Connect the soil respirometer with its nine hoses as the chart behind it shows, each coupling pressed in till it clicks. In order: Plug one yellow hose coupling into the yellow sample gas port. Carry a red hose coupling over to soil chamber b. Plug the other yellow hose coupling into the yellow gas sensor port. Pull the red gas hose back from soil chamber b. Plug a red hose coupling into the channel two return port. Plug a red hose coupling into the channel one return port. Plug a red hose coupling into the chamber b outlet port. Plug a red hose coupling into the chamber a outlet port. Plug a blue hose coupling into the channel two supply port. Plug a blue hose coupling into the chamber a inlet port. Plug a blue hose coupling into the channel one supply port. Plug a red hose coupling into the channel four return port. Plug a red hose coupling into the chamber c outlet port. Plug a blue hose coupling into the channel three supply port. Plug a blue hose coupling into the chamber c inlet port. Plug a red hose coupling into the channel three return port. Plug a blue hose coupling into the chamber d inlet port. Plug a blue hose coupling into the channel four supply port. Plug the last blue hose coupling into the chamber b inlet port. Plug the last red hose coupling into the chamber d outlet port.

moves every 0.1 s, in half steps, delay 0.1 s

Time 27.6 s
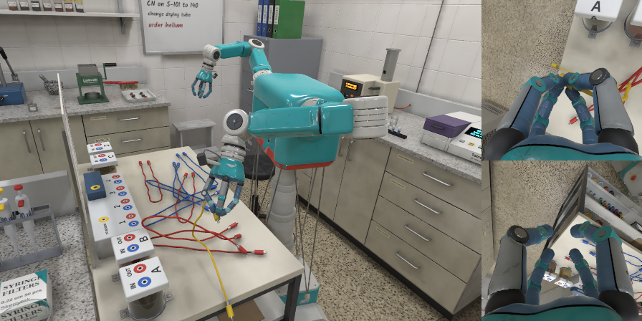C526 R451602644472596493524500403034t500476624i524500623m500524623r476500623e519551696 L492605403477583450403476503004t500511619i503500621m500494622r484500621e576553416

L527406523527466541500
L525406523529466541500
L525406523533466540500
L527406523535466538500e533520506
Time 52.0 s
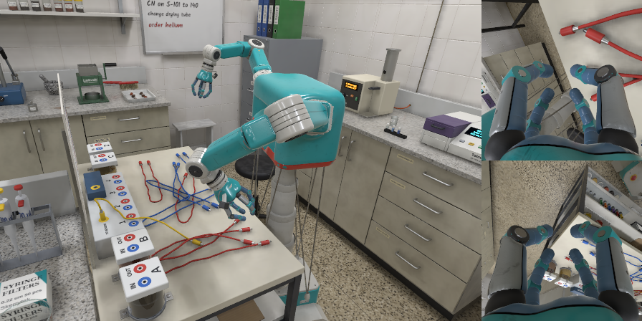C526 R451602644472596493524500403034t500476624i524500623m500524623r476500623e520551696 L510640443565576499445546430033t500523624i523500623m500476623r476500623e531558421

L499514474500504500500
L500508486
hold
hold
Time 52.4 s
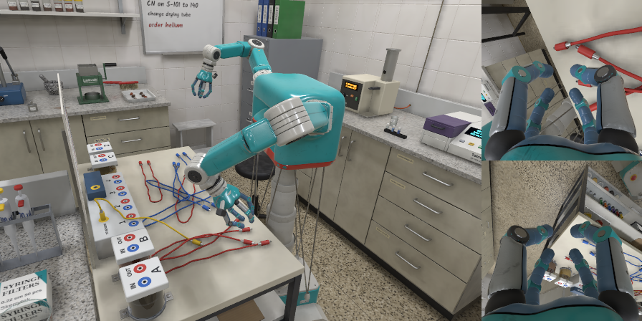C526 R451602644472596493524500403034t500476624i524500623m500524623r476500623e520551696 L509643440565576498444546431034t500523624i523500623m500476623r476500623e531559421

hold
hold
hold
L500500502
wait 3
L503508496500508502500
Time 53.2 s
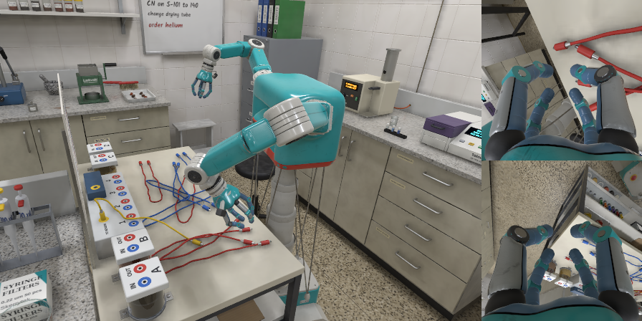C526 R451602644472596493524500403034t500476624i524500623m500524623r476500623e520551696 L509643440565576498444546431034t500523624i523500623m500476623r476500623e530559421

L505522491500518502500
L508540487500528502500
L510552485500534500500
L508552487500528500500
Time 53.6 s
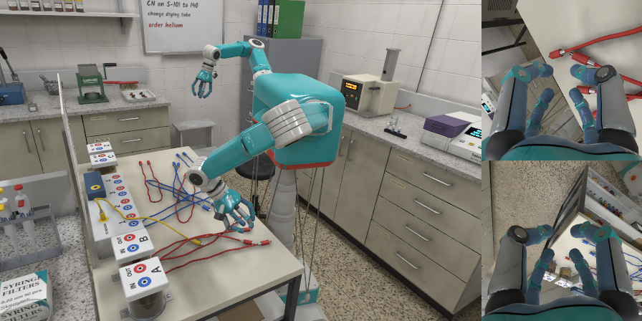C526 R451602644472596493524500403034t500476624i524500623m500524623r476500623e520551696 L510649437563577489434545440033t500523624i523500623m500476623r476500623e528563422

L507546491500516500500
L505534495
L506522497t500495500i496500500m500504500r504500500
L504512500t500496500i495500500m500505500r504500500
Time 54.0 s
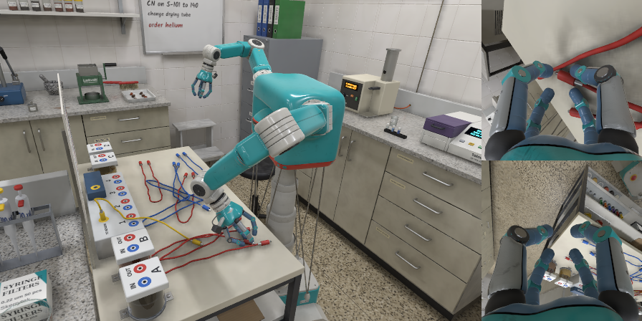C526 R451602644472596493524500403034t500476624i524500623m500524623r476500623e520551696 L511658435562577482428545447030t500520622i523500623m500477623r478500622e526567422

L506510499500500500500t500497501i495500500m500505500r503500501
Lt500503501i495500500m500505500r497500501
Li495500500m500505500
Li495500500m500505500
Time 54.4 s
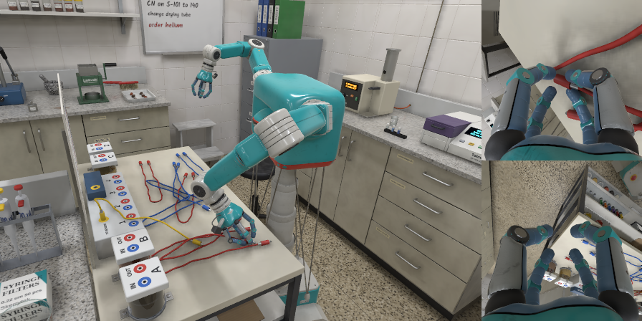C526 R451602644472596493524500403034t500476624i524500623m500524623r476500623e520551696 L511659436561577482428545448020t500516622i518500623m500482623r482500622e525567422

Li494500500m500505500
Lt500504502i494500500m500505500r496500502
Li494500500m500506500
Li494500500m500506500
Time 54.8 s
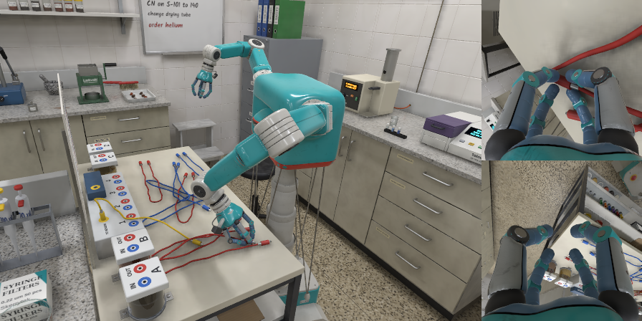C526 R451602644472596493524500403034t500476624i524500623m500524623r476500623e520551696 L511659436561577482428545448015t500516621i512500624m500487624r482500621e526567422

Li494500499m500506499
Li493500499m500501499
Lt500489495i479500485m500523485r516500492
L504506498500500500500t500476484i464500464m500538464r533500475
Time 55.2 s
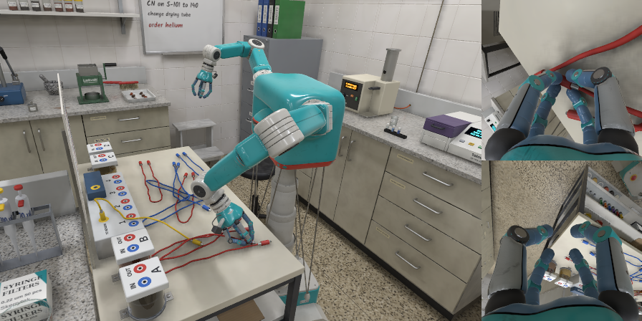C526 R451602644472596493524500403034t500476624i524500623m500524623r476500623e520551696 L511659436561577482428545448014t500516621i508500625m500489624r482500621e525567422

Lt500472478i459500452m500542454r539500466
Lt500478484i464500462m500538463r533500474
Li466500465r534500473
Lt500479483i466500464r535500471
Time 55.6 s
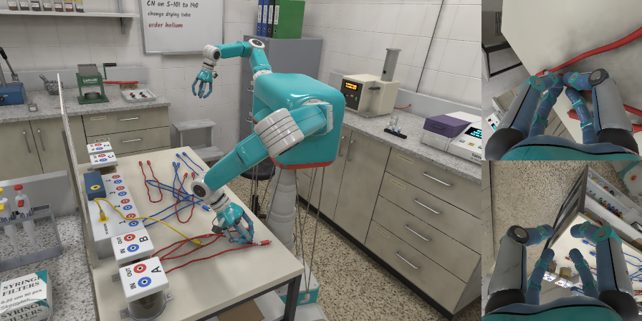C526 R451602645472596493524500403034t500476624i524500623m500524623r476500623e520551696 L511658435562576481428546448004t500511620i503500620m500494621r484500621e525567422

Lt500478483m500536463r535500470
L502508498t500477482i465500462m500537462r536500469
L502500498i465500461m500537461r537500468
L502488500t500476480i464500459m500538459r537500466
L502470500500498502500
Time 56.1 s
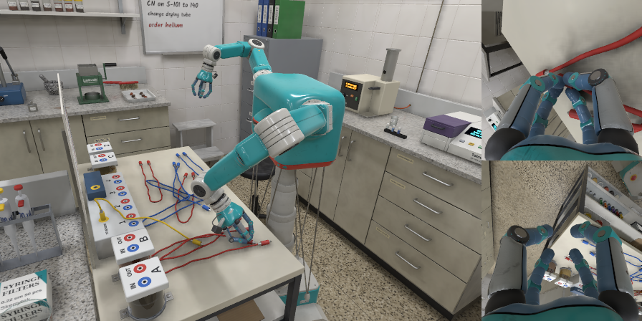C526 R451602644472596493524500403034t500476624i524500623m500524623r476500623e520551696 L511657435562577482428546448003t500511620i502500620m500494621r484500621e526566422

L500456504500494502500t500477481i466500461m500537460
L497454510500488502500t500481486i470500470m500533469r533500474e510472501
L494460515502482502500
L489468522502476502500
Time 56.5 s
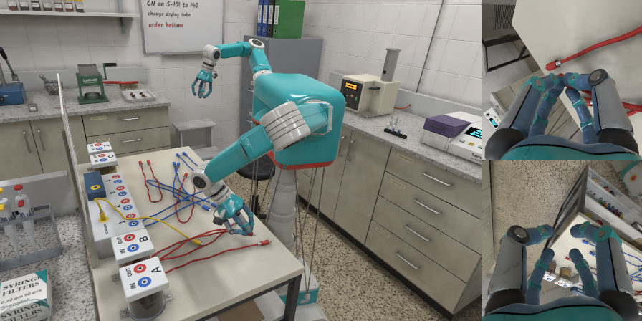C526 R451602644472596493524500403034t500476624i524500623m500524623r476500623e520551696 L511649437562578487432545442004t500511620i502500620m500494621r484500621e529561421

L485474528502470500500
L484478534504466498500
L481484541504466498500
L478490549503466496500
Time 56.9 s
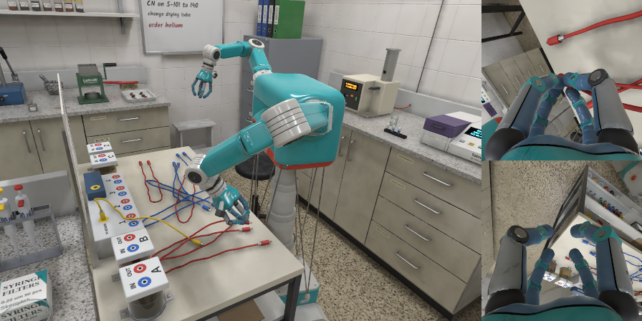C526 R451602644472596493524500403034t500476624i524500623m500524623r476500623e520551696 L507645445563577504447547429004t500511620i502500620m500494621r484500621e528560422

L475494556503468496500
L471498560503468494500
L473500560503468492500
L476504553503468490500
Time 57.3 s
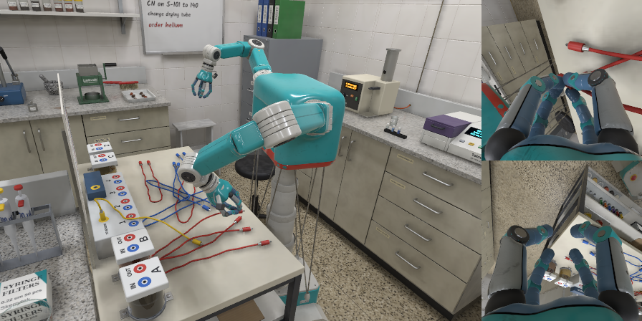C526 R451602644472596493524500403034t500476624i524500623m500524623r476500623e520551696 L501644458564574521468550420004t500511620i502500620m500494621r484500621e523563425

L478510547503468490500
L483516538503468488500
L486518532503472488500
L491524523503478490500
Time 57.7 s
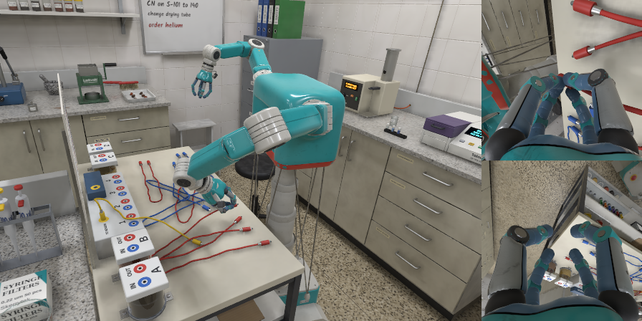C526 R451602644472596493524500403034t500476624i524500623m500524623r476500623e520551696 L497648467564567536492553416004t500511620i502500620m500494621r484500621e518568427

L492528517501484492500
L497532510501490496500
L501534506
L500528502500498500500
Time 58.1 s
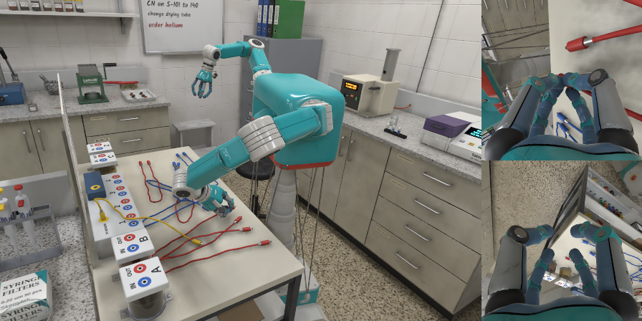C526 R451602644472596493524500403034t500476624i524500623m500524623r476500623e520551696 L496655470564564542501554416004t500511620i502500620m500494621r484500621e516574428

L500520500t500482486i470500471m500533470r532500475
L502510500t500488492i480500482m500523481r525500484
L502502500t500501500i502500497m500502496r508500496
Lt500511504i519500503m500485502r494500502
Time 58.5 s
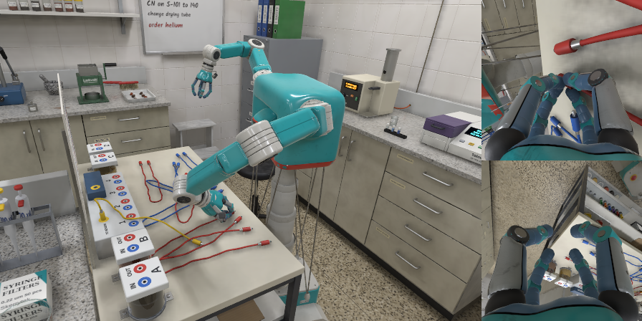C526 R451602644472596493524500403034t500476624i524500623m500524623r476500623e520551696 L496658470564564542501554416005t500512620i503500619m500493621r484500621e515576428

Lt500513503i521500503m500483502r492500502
Lt500513503i518500504r490500503
hold
Lr496500501
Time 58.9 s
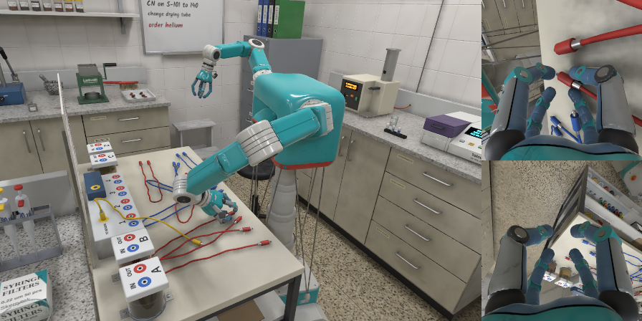C526 R451602644472596493524500403034t500476624i524500623m500524623r476500623e520551696 L496657470564564542501554416031t500522622i522500623m500477623r478500623e515576428

hold
Lt500504502
L502498498r496500501
L502488498t500505502
L502472500e502478500
L502452500500502502500t500501500r501500500
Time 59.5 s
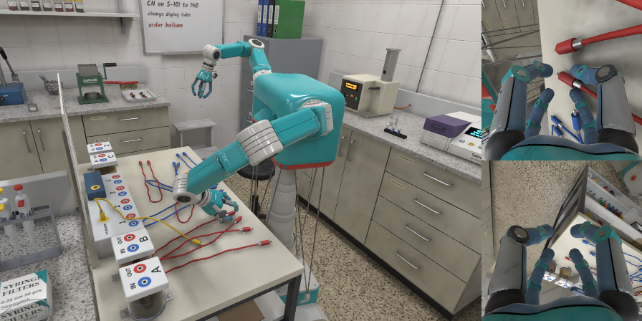C526 R451602644472596493524500403034t500476624i524500623m500524623r476500623e520551696 L496656470564565542501554416037t500526624i524500623m500476623r474500624e515574428

L502438500498504502500t500498499
L503438496497508504500t500497499
L507446491497514508500
L508460487496522513500
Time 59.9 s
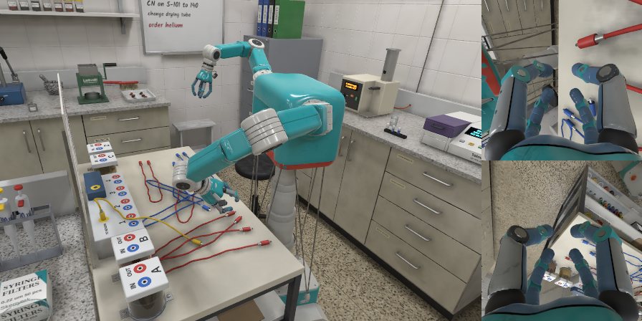C526 R451602644472596493524500403034t500476624i524500623m500524623r476500623e520551696 L497644469564567538496553415035t500525623i524500623m500476623r476500624e519565427

L512470480494528515500
L517482472494528513500
L520492463493526511500
L524504453495520507500
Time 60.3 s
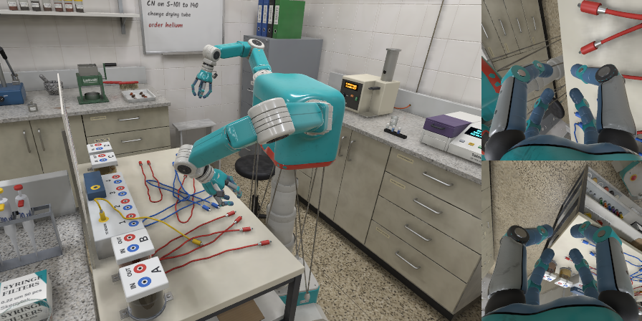C526 R451602644472596493524500403034t500476624i524500623m500524623r476500623e520551696 L499639463562575524474548416035t500524623i524500623m500476623r476500623e522560426

L528512446497514504500
L525514455
L518510470
L508504485
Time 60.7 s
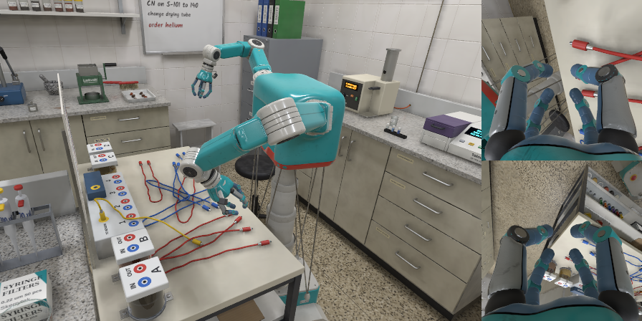C526 R451602644472596493524500403034t500476624i524500623m500524623r476500623e520551696 L504642453562577517466546418035t500524623i524500623m500476623r476500623e528560422

L503500496
hold
hold
L508510499500502500500
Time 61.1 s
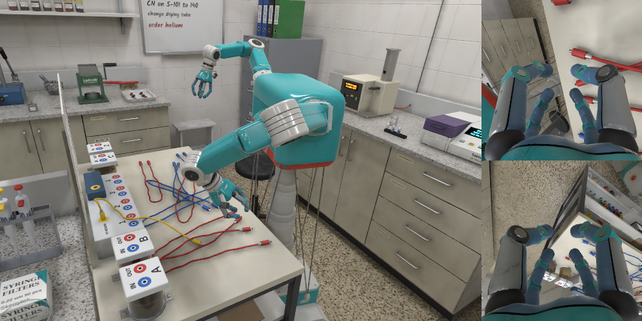C526 R451602644472596493524500403034t500476624i524500623m500524623r476500623e520551696 L504643452562577517466545418035t500524623i524500623m500476623r476500623e528560422

L514524498500504500500
L520540498500506500500
L524550495500508500500e490518501
L522552495500506500500
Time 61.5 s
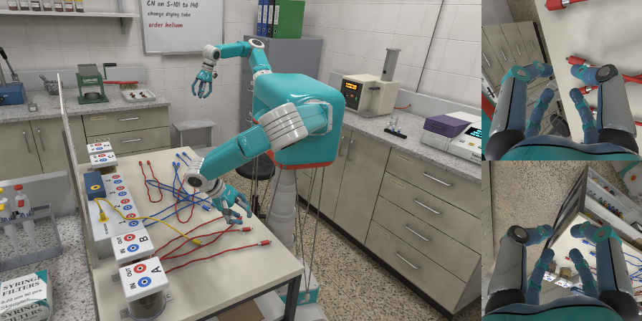C526 R451602644472596493524500403034t500476624i524500623m500524623r476500623e520551696 L508651451563576514463546419035t500524623i524500623m500476623r476500623e527564422

L516546498
L510536501500502502500
L506524499
L504514500
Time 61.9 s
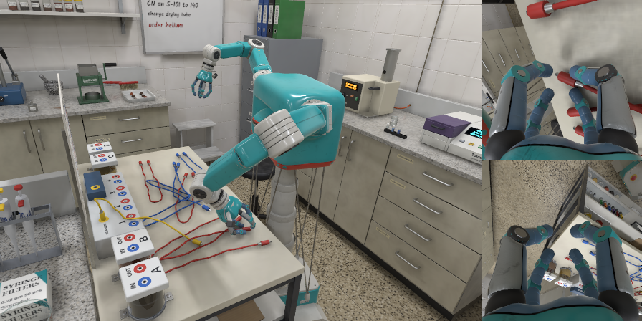C526 R451602644472596493524500403034t500476624i524500623m500524623r476500623e520551696 L510658451563577513461545420031t500520621i524500623m500476623r479500622e525567422

Lt500499502i495500500m500504500r503500501
hold
Lt500500502i495500500m500504500
Lt500506502i495500500m500505500r496500501
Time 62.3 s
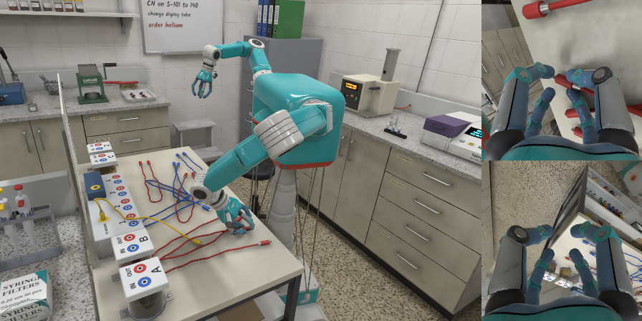C526 R451602644472596493524500403034t500476624i524500623m500524623r476500623e520551696 L510659451562577513460545420024t500516621i520500623m500479623r483500622e525568422

Li495500500
Li495500500m500505500
Li495500500m500505500
Li495500500m500505500
